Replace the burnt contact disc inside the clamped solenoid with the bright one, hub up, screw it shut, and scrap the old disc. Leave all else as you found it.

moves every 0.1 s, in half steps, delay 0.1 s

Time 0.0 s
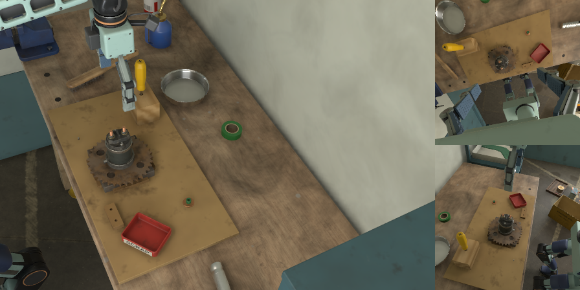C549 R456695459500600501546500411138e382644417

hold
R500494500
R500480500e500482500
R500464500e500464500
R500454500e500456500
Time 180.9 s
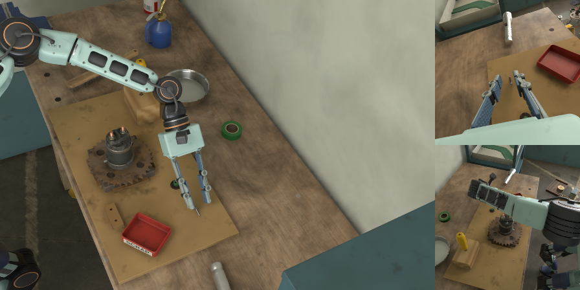C549 R506764435532571437411500454033e400687480

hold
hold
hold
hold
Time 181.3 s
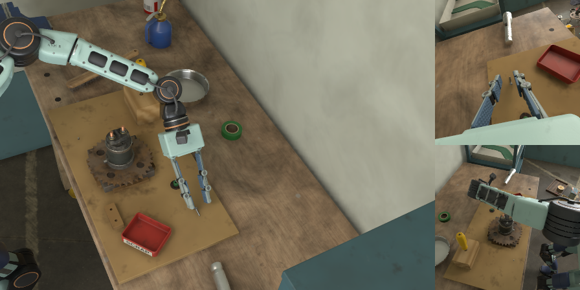C549 R506764435532571437411500454033e400687480

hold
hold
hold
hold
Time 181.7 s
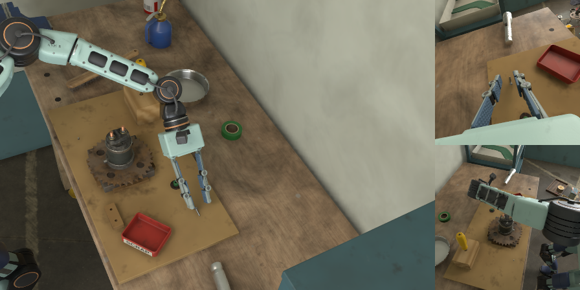C549 R506764435532571437411500454033e400687480

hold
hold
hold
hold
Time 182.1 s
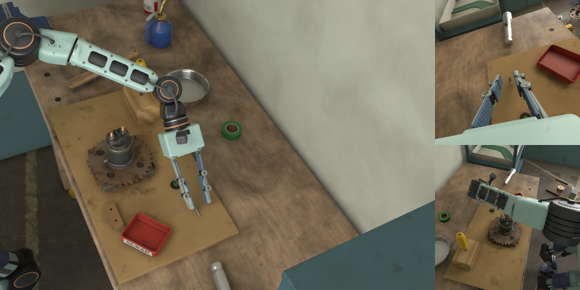C549 R506764435532571437411500454033e400687480

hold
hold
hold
R500500500500500500489
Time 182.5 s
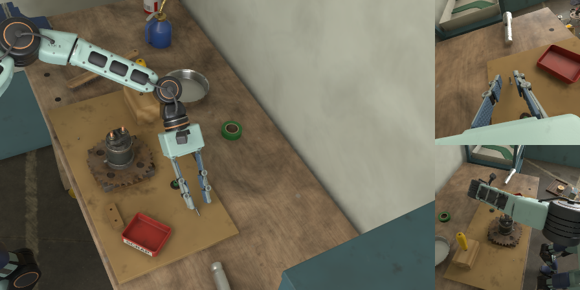C549 R506764435532571437411500454033e400687480

R499504502
R497508501
R497510501
R497510501
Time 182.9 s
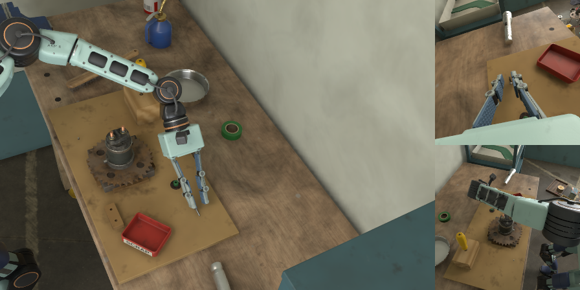C549 R505765436532571437411500454022e400687481

R497510501
R498510499
R500510500
R500510500
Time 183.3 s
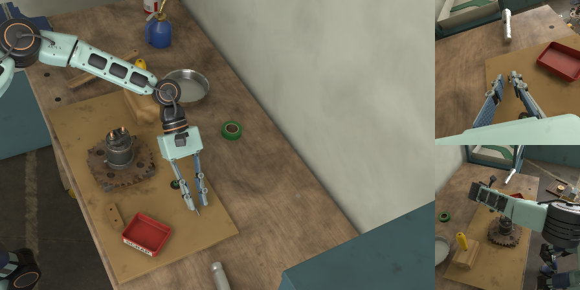C549 R505767436532571437411500454022e400688481

R499510502
R497510501
R497508501
R500506500
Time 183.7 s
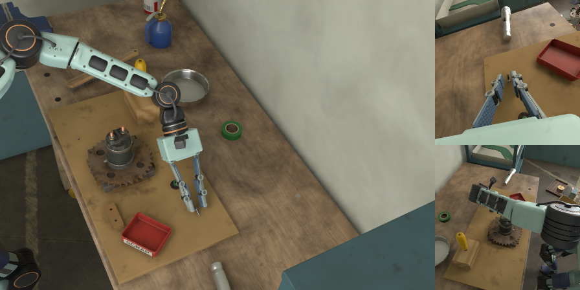C549 R505769436532571437411500454022e400689481

R500504500
R500504500500502500500
R500504500
R500504500
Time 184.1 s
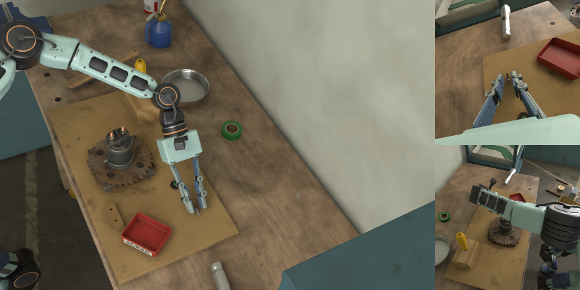C549 R504770436532571437411500455022e400690482

R500500500
hold
hold
hold
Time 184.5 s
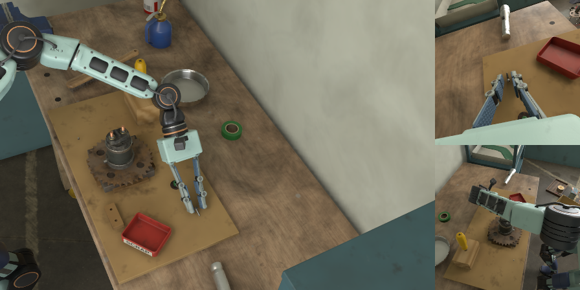C549 R505771436532571437411500455022e400690482

hold
hold
hold
hold
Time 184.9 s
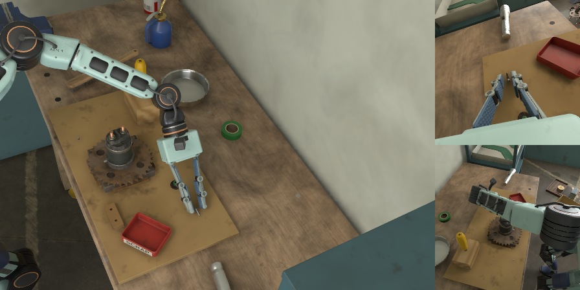C549 R505771436532571437411500455022e400690482

hold
hold
hold
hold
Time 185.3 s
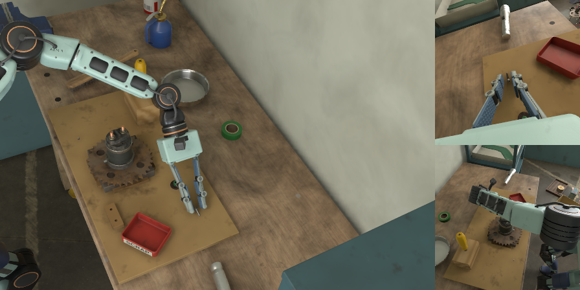C549 R505771436532571437411500455022e400690482

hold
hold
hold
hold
